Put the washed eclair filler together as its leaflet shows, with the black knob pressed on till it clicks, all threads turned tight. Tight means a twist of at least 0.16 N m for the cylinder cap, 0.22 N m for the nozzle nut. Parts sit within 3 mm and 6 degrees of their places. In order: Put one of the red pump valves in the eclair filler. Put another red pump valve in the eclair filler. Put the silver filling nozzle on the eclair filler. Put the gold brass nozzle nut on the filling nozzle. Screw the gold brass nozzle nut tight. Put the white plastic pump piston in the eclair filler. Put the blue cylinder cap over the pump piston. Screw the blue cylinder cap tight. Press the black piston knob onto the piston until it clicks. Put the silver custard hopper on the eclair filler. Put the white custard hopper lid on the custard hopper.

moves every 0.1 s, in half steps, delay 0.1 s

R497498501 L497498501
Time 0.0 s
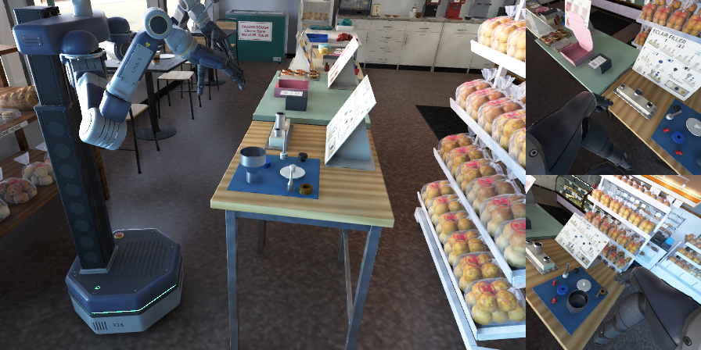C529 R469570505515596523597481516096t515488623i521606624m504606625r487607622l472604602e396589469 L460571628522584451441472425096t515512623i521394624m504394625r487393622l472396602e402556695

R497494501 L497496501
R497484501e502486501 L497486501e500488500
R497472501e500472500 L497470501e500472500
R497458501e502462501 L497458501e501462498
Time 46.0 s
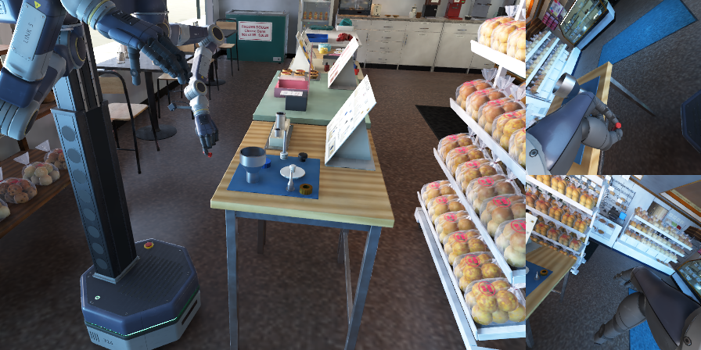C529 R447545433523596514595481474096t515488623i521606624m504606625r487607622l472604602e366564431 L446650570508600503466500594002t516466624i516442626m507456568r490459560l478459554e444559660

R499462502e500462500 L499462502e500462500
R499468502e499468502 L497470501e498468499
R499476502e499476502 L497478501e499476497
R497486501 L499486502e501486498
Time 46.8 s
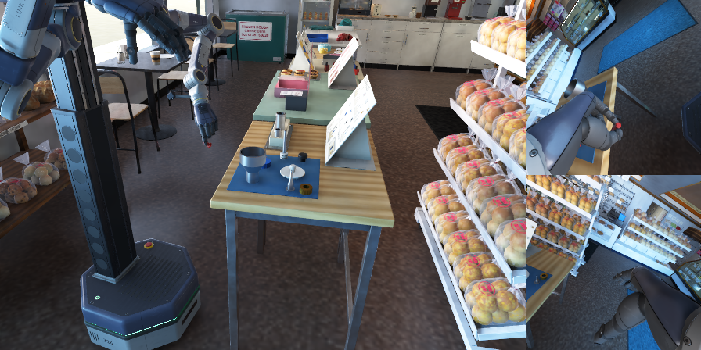C529 R447535433523596514595481474096t515488623i521606624m504606625r487607622l472604602e366554431 L446641570508600503466500594002t516466624i516442626m507456568r490459560l478459554e444550660

B505501500
B516504500
B530506500
L508502502501500503500 B538508500
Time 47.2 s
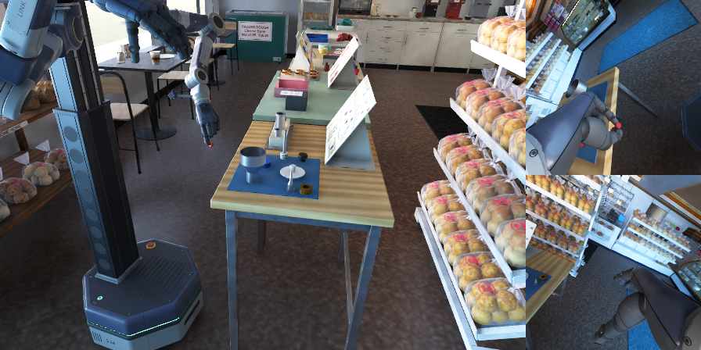C529 R450535433524596514594480474096t515488623i521606624m504606625r487607622l472604602e369554431 L449640569509600503466501594002t516466624i516442626m507456568r490459560l478459554e447550660

B538508500
B531507500
B518504500
hold
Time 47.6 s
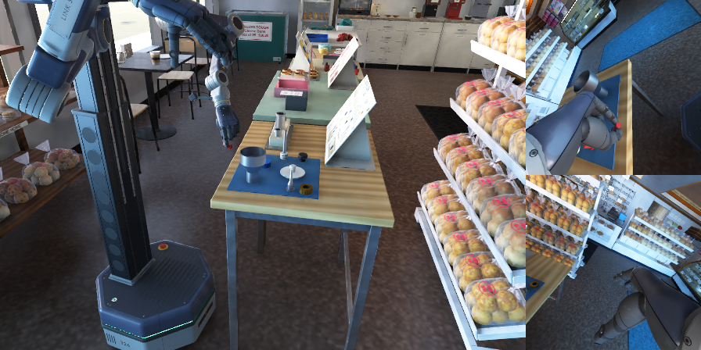C529 R470536430522596514595482474096t515488623i521606624m504606625r487607622l472604602e384554429 L467641567507600503466499594002t516466624i516442626m507456568r490459560l478459554e463549657

hold
hold
hold
hold
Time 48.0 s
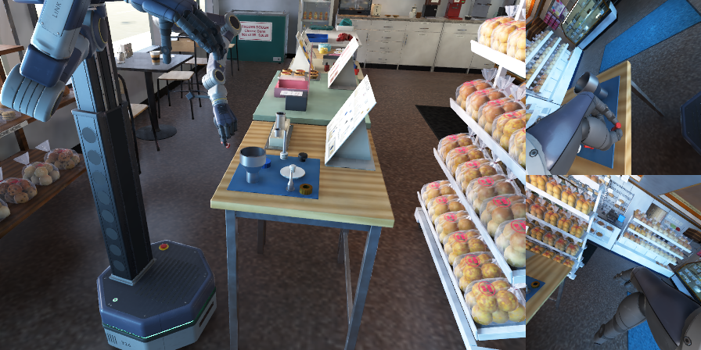C529 R464534431524596514594480474096t515488623i521606624m504606625r487607622l472604602e385554429 L464640568508600503466500594002t516466624i516442626m507456568r490459560l478459554e463549658

hold
hold
hold
hold
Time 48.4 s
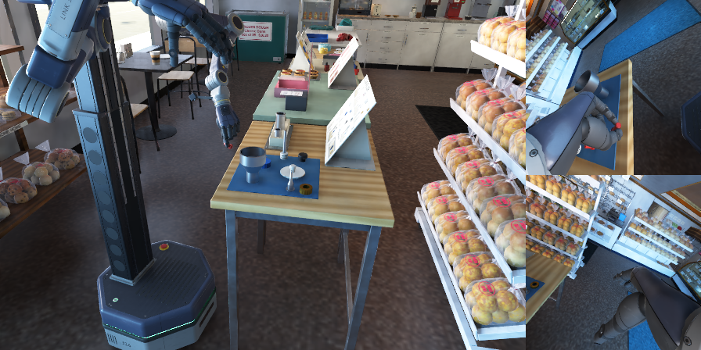C529 R468536430523596514595482474096t515488623i521606624m504606625r487607622l472604602e386554428 L466641567508600503466500594002t516466624i516442626m507456568r490459560l478459554e464549657

hold
Le492508503
Le471520517
Le455532522
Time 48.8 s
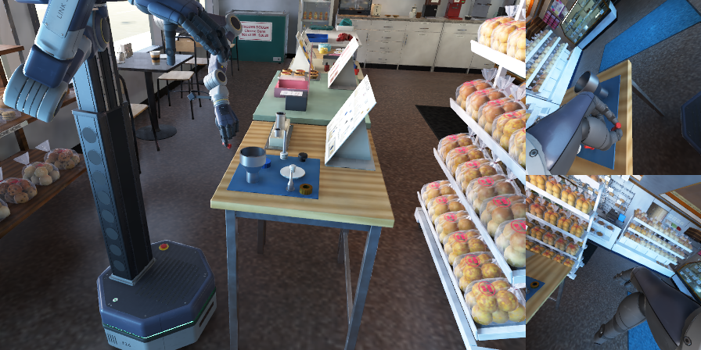C529 R467535430523596514595481474096t515488623i521606624m504606625r487607622l472604602e385554429 L466640567508600503466500594002t516466624i516442626m507456568r490459560l478459554e463550658

Le449538521
Le446540517
Le443540514
Le441540510
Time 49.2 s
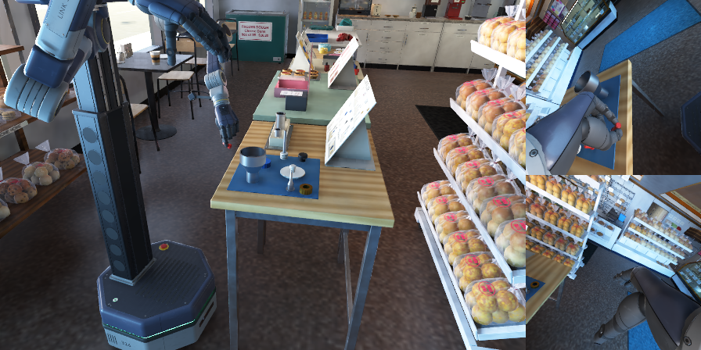C529 R467535430523596514595481474096t515488623i521606624m504606625r487607622l472604602e386554428 L465640567508600503466500594002t516466624i516442626m507456568r490459560l478459554e452557662

Le439542505
R499500502 Le435546500
Le432548497
Le429548488
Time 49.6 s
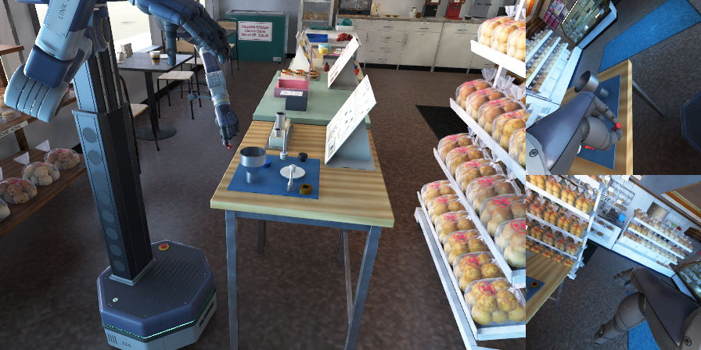C529 R467535430523596514595481474096t515488623i521606624m504606625r487607622l472604602e386554429 L466640567508600503466500594002t516466624i516442626m507456568r490459560l478459554e438567664

Le426548482
L499500502e427548476
L505496503500496500500e450536479
L514488503500490500500e481516488
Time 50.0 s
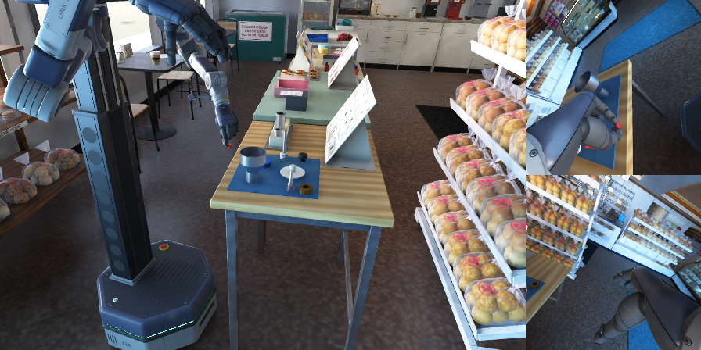C529 R467535430523596514595481474096t515488623i521606624m504606625r487607622l472604602e386554429 L466640567508600503466500594002t516466624i516442626m507456568r490459560l478459554e422577661

L525482504500482500500e503506495
L532476508500476500500e511504497
L540470509499472502500e517504498
L545468512499468502500e525500499
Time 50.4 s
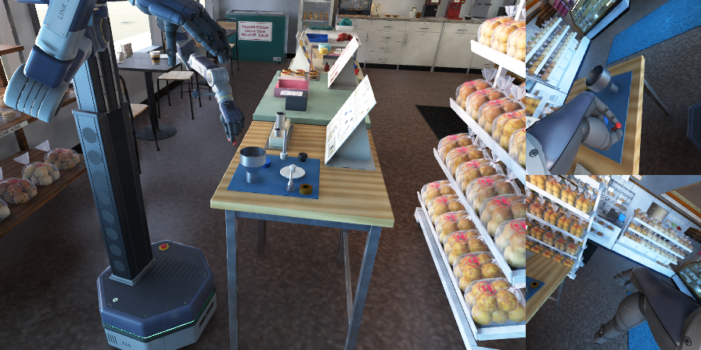C529 R467536430523596514595481474096t515488623i521606624m504606625r487607622l472604602e386554429 L472636568507600504452500588002t516466624i516442626m507456568r490459560l478459554e421580659

L548468516499464502500e530496502
L549466518497462501500e532494503
L547466522496464503500e521500498
L546468524496464503500e508514488
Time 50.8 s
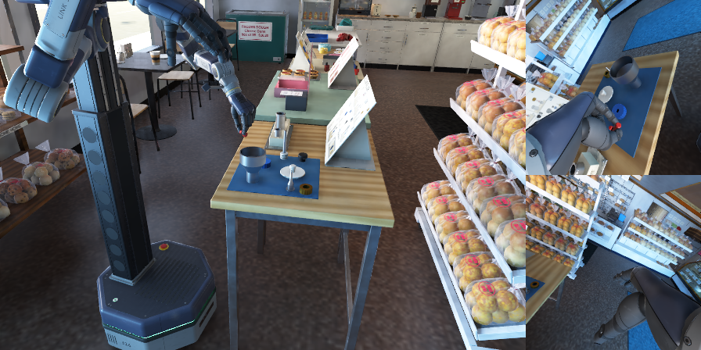C529 R467535430523596514595481474096t515488623i521606624m504606625r487607622l472604602e386554429 L483629572504600504431500572002t516466624i516442626m507456568r490459560l478459554e427579659

L544470525496464503500
L543472526496464503500
L541474530495464502500
L540476532492464503500
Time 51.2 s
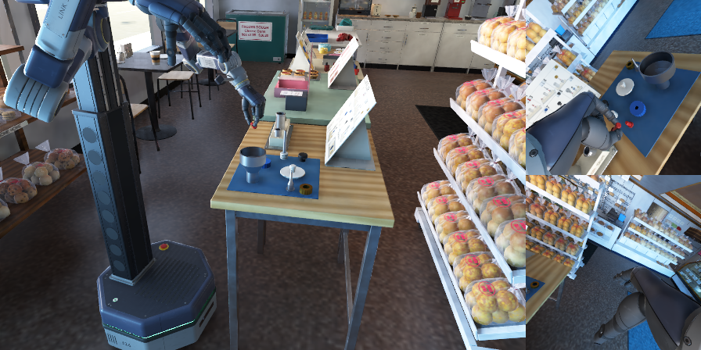C529 R467535430523596514595481474096t515488623i521606624m504606625r487607622l472604602e386554428 L493623577500600501414500550002t516466624i516442626m507456568r490459560l478459554e428582656

L538478535492464503500
L537478537492464503500
L535480536492464503500
L533482537492464503500
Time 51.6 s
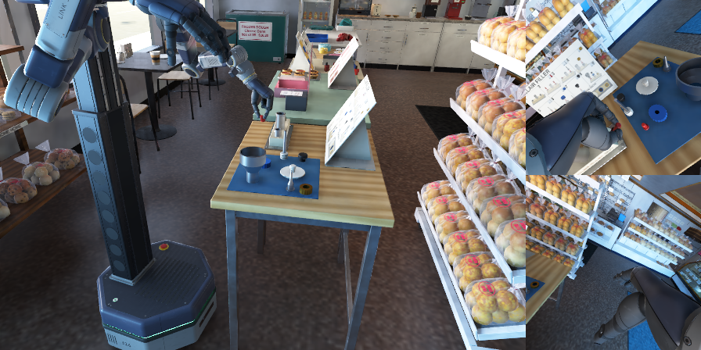C529 R467535430523596514595481474096t515488623i521606624m504606625r487607622l472604602e386554428 L501618584499600494403500525002t516466624i516442626m507456568r490459560l478459554e427586653

L532486539491466500500
L530488542491466500500
L527490543491464500500
L524492541489464499500
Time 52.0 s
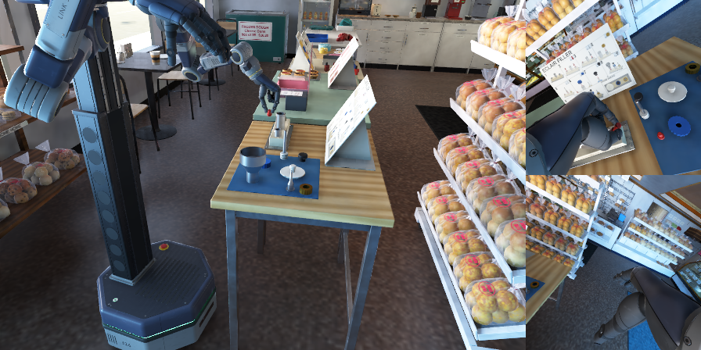C529 R467535430523596514595481474096t515488623i521606624m504606625r487607622l472604602e386554428 L508615592500599487400500499002t516466624i516442626m507456568r490459560l478459554e426589649

L523494543490466497500
L522496545488466496500
L517500549487466495500e481512488
L513502554487466495500e471512490
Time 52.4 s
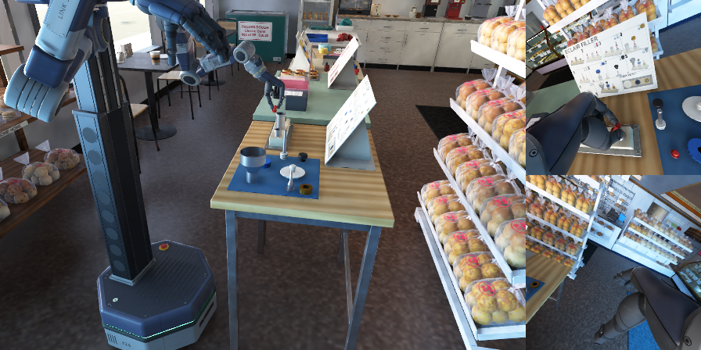C529 R467535430523596514595481474096t515488623i521606624m504606625r487607622l472604602e386554428 L514614601506598479404500473002t516466624i516442626m507456568r490459560l478459554e424593646

L510500555488470494500
L507500551488476494500
L506500546488480494500e472540436
L507498544488482492500e484570366
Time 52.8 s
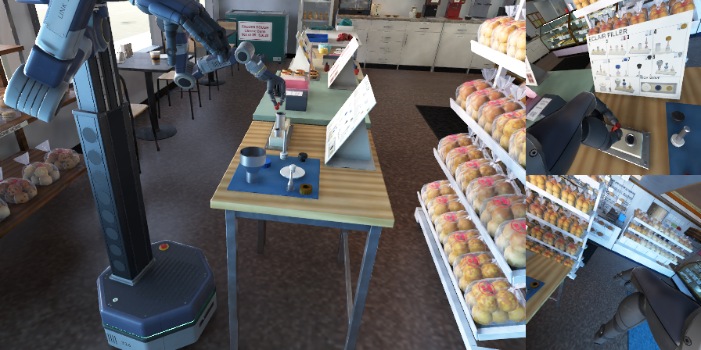C529 R467535430523596514595481474096t515488623i521606624m504606625r487607622l472604602e386554428 L517614612515595472412500453002t516466624i516442626m507456568r490459560l478459554e418595643

L502504544488482492500e492560363
L498508544489482495500t501495499i500506499e495530414
L500506552488480492500i500505499e497516445
L501506564486476488500e499512450
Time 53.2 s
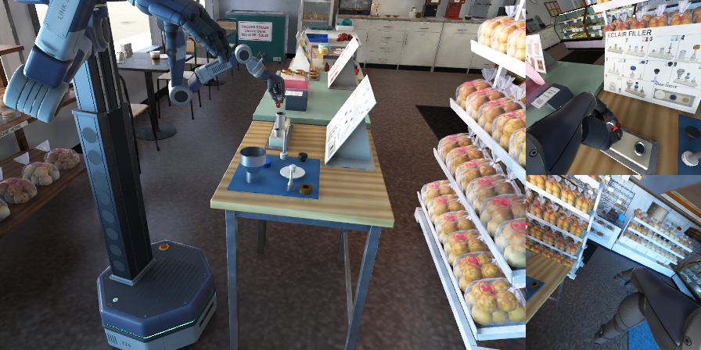C529 R467536430523596514595481474096t515488623i521606624m504606625r487607622l472604602e386554429 L518615621525591466419500442002t516466624i516442626m507456568r490459560l478459554e415606619

L501508572485472486500e500508453
L502510575484470483500l501500501e500506462
L503510573485472481500e501504471
L502512571485472481500e502502479
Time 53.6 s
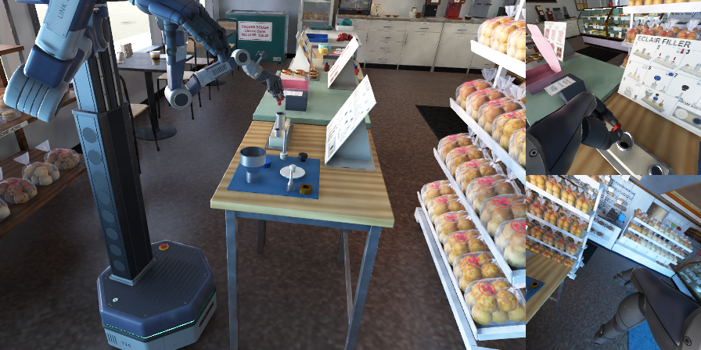C529 R467535430523596514595481474096t515488623i521606624m504606625r487607622l472604602e386554428 L520617636542583462433500426002t516466624i516443626m507456568r490459560l479459554e415608609

L504512563487474482500e501502485
L504514554490478484500e502502487
L503520542491480486500e504500484
L503534533492484489500e505500478
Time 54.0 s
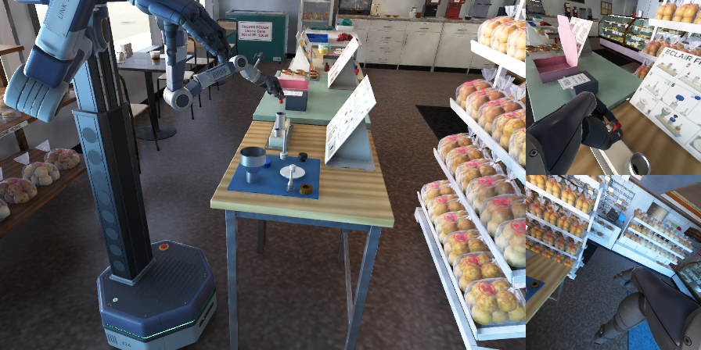C529 R467535430523596514595481474096t515488623i521606624m504606625r487607622l472604602e386554428 L521619649558573464447500415002t516466624i516443626m507456568r490459560l479459555e415609606

L504548527496486491500
L503560520497488492500
L502558517497490492500
L500546513496494494500
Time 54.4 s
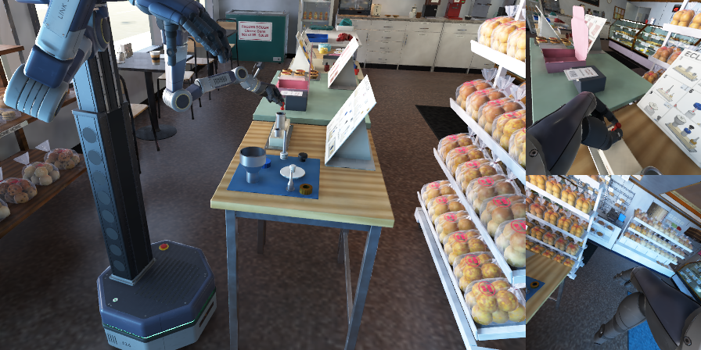C529 R467535430523596514595481474096t515488623i521606624m504606625r487607622l472604602e386554429 L523630654566567467455500411002t516466624i516443626m507456568r490459560l479459555e415609601

L500528509499496497500
L497512505
L497502501
hold
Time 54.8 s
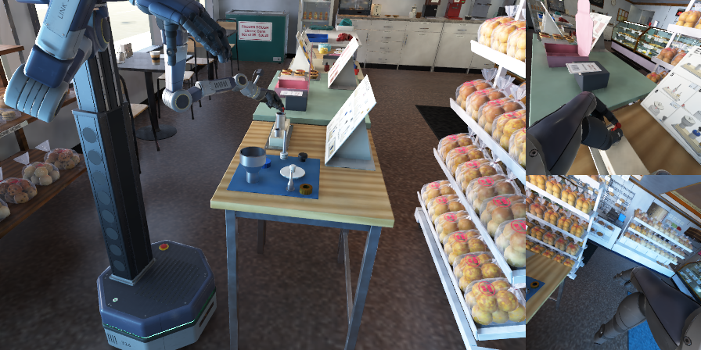C529 R467535430523596514595481474096t515488623i521606624m504606625r487607622l472604602e386554429 L523635656568566468458500409002t516466624i516443626m507456568r490459560l479459555e415609600

hold
L500504500501500498500
L500508500503500495500
L500510500505500496500
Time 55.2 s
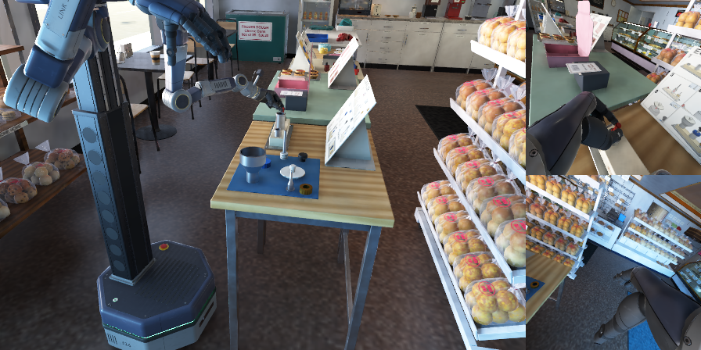C529 R467535430523596514595481474096t515488623i521606624m504606625r487607622l472604602e386554429 L523636656569565469458501409002t516466624i516443626m507456568r490459560l479459555e415609600

L499512502505500496500
L500518500
L499520502
L497518501
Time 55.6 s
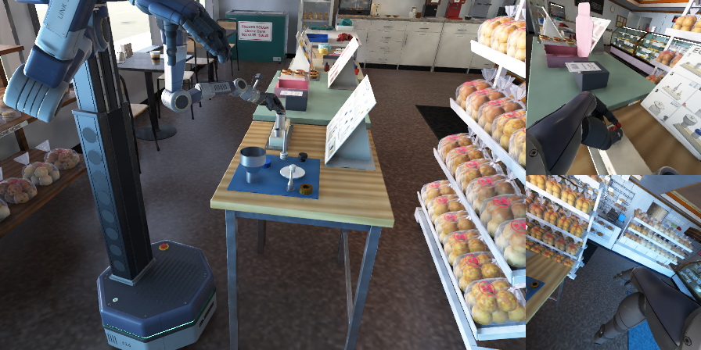C529 R467535430523596514595481474096t515488623i521606624m504606625r487607622l472604602e386554429 L524639656571564470458505410002t516466624i516443626m507456568r490459560l479459555e415609599

L497516501t500496499i501505498
L497510501
hold
L499500502
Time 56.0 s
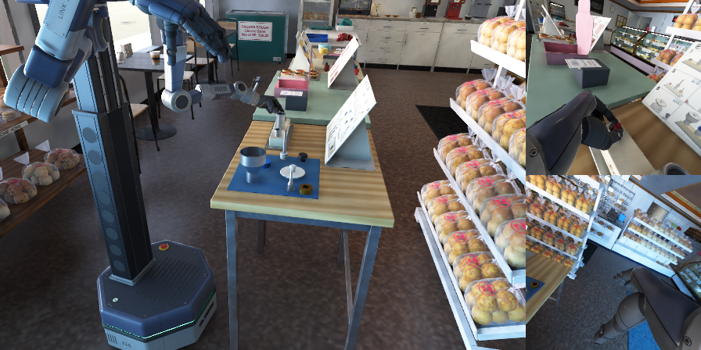C529 R467535430523596514595481474096t515488623i521606624m504606625r487607622l472604602e386554429 L524642656571564470458505410002t516466624i516443626m507456568r490459560l479459555e415609598

hold
Lt499496499i500503499
Lt500499500i500501500
Lt500501500i500499500
Lt500502500i500498500
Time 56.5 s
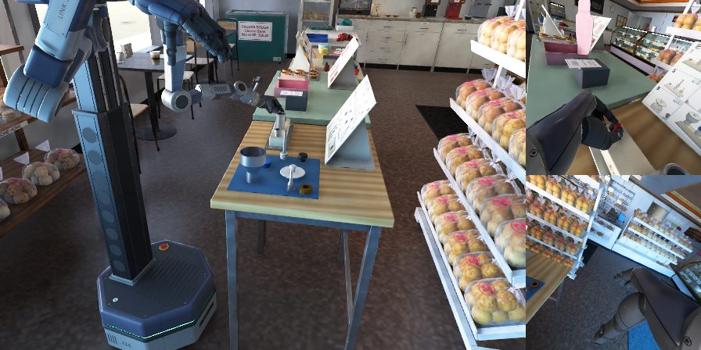C529 R467535430523596514595481474096t515488623i521606624m504606625r487607622l472604602e386554429 L524642656571564470458505410002t516466624i516442626m507456568r490459560l479459555e415609599

Lt500504500i500497500
Lt500505500i500496500
L497496501t499511500i499487500m500500502r500500502l500500502
L497482501t499509500r500500503
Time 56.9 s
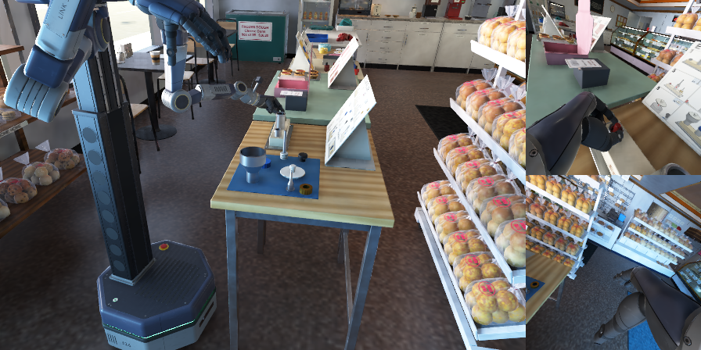C529 R467535430523596514595481474096t515488623i521606624m504606625r487607622l472604602e386554429 L524642656571564470458505410007t516470625i516439626m507456568r490459560l479459555e415609599

L499466502r500499503
L499448502m499500502r500500502l500500502
L499436502m499500502r500500502
L496432503
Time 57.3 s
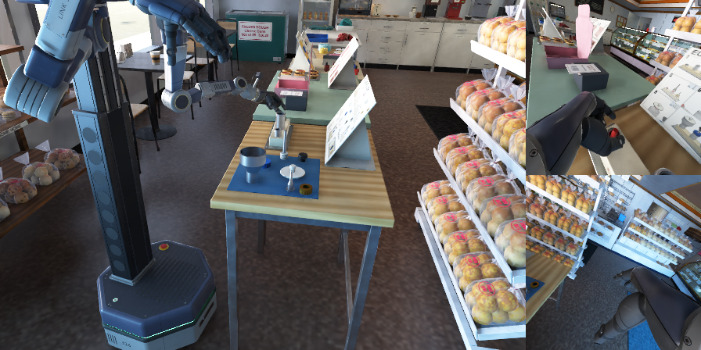C529 R467535430523596514595481474096t515488623i521606624m504606625r487607622l472604602e386554429 L524635656571564470458505410022t515478625i515428626m507456570r490458563l479459557e415609598

L496436503m500500502r500500502l500501501
L499448502m500500502r500501501
L499460502e508500506
L499478502m500500502r500501501l500501501
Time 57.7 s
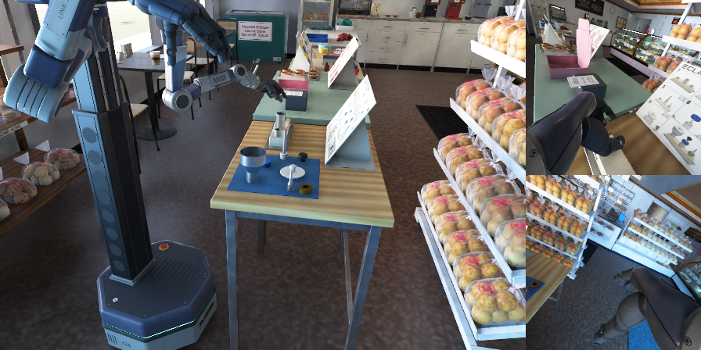C529 R467535430523596514595481474096t515488623i521606624m504606625r487607622l472604602e386554429 L524622656571564470458505409022t515479625i515427626m506456573r490459565l479460559e416609601

hold
hold
hold
hold
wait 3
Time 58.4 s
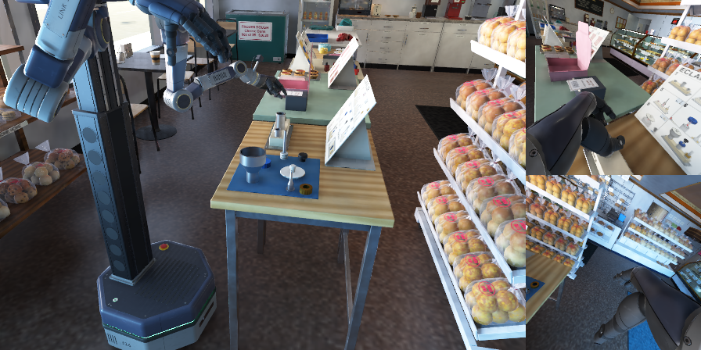C529 R467535430523596514595481474096t515488623i521606624m504606625r487607622l472604602e386554429 L524619656571564470458505410022t515479625i515427626m506456574r491460566l478461560e417609601

L498500504
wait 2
L497500501
L498498499
L503496495500502500500
L511490488500504500500
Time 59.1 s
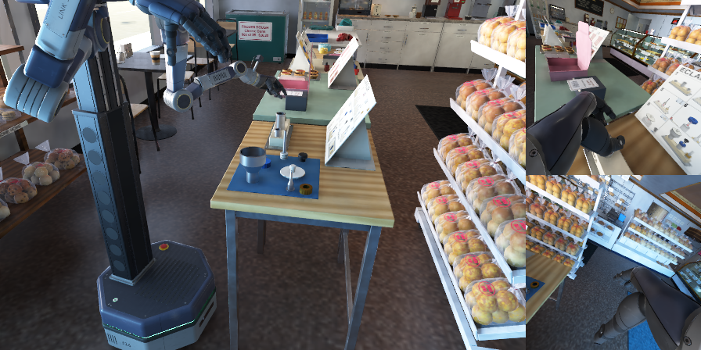C529 R467535430523596514595481474096t515488623i521606624m504606625r487607622l472604602e386554429 L524619656571564470458505410022t515479625i515427626m506456574r491460566l478461560e417609601

L519484476500506500500
L527478465500510500500
L532474456500512500500
L536472444500514500500e503498529
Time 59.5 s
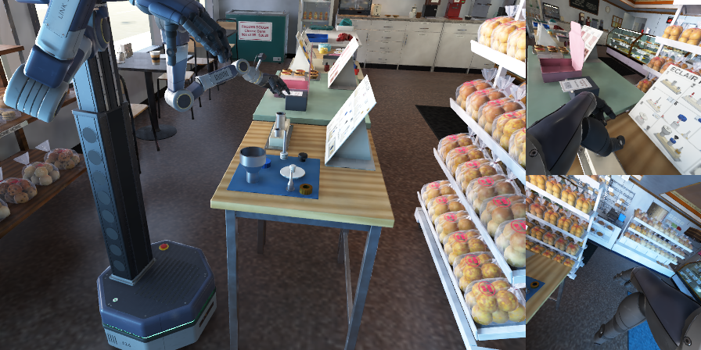C529 R467535430523596514595481474096t515488623i521606624m504606625r487607622l472604602e386554429 L528616650569564467453505412022t515479625i515427626m506456574r491460566l478461560e417609603

L535470432500516500500e502498535
L531468426502516501500e505496539
L530470414501518503500e508494540
L523474408502518505500e511492544
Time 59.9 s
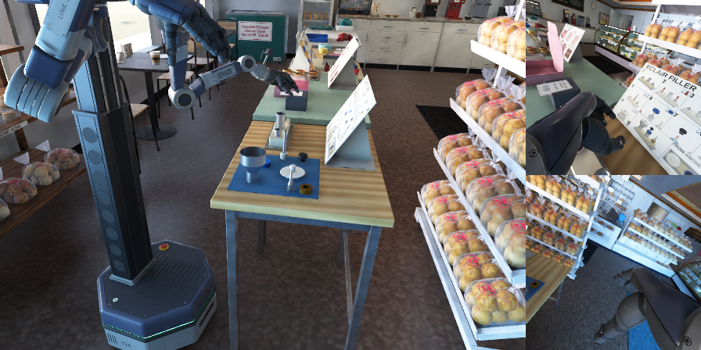C529 R467535430523596514595481474096t515488623i521606624m504606625r487607622l472604602e386554428 L535610636564565460444505418022t515479625i515427626m506456574r491460566l478461560e419608610

L515480402504518506500e511490548
L506486402504518506500e510488550
L497494402505518507500e512484551
L485502402507516508500e512482551
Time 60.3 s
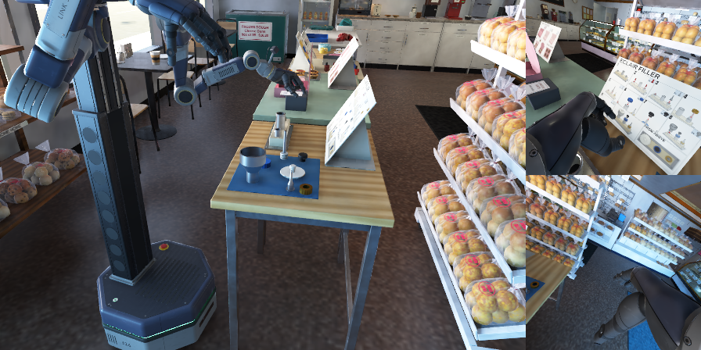C529 R467535430523596514595481474096t515488623i521606624m504606625r487607622l472604602e386554429 L539605614556569454433504426022t515479625i515427626m506456574r491460566l478461560e421606620

L475510408507514508500e512480551
L465518415507512508500e514478552
L457524422507512508500e514476552
L450528431506510510500e515474550
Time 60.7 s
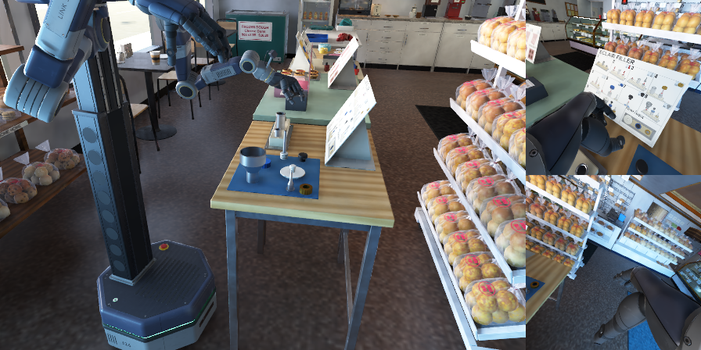C529 R467535430523596514595481474096t515488623i521606624m504606625r487607622l472604602e385554429 L534608594547575453426504433022t515479625i515427626m506456574r491460566l478461560e423602630

L444532442506510510500e515472546
L442534452507508508500e514472543
L440534463507506508500e514474539
L441532470505506507500e512476533
